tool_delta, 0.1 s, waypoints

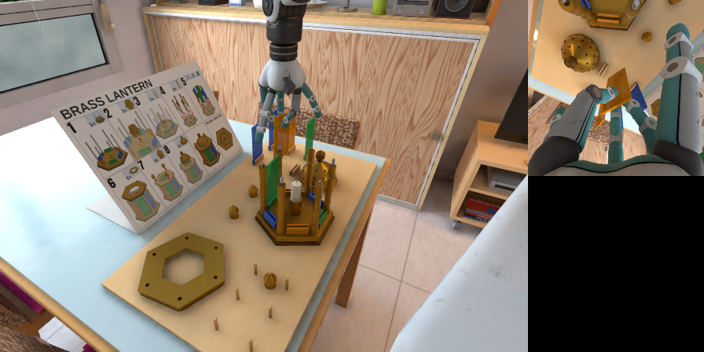R 39 314 672, 0 100 1, -64 -1 77, 3, tips 0 -8 146, 99 -32 141, 6 8 147, -6 8 147, -95 -31 142. Camera 488, -1 58 82, 100 1 0

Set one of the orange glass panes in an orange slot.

R520459468501500541497t500504497i499500500m496496497r504495496l501500500
